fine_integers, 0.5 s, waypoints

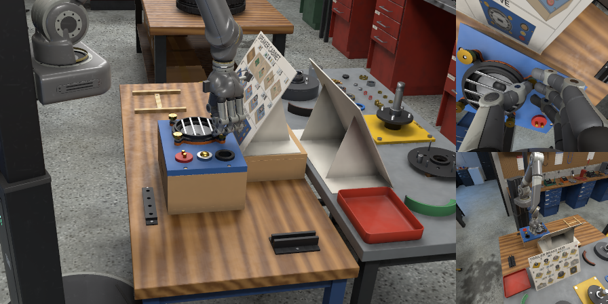R 447 -190 992, 1 -4 -100, 3 -100 4, 3, tips 0 -12 173, 30 7 175, 0 15 177, -30 8 175. Base. Camera -371 -1417 1694, 50 73 -47, 84 -54 5
44688,-18956,99201,31020,513,84,332,0,-1156,17337,3034,731,17530,0,1506,17691,-3034,763,17531,0,0,0

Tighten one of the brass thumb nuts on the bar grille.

44768,-18855,98619,26099,-16797,-330,53,0,-1030,17360,3034,1111,17702,0,1122,17717,-3034,979,17651,1,-1,-5
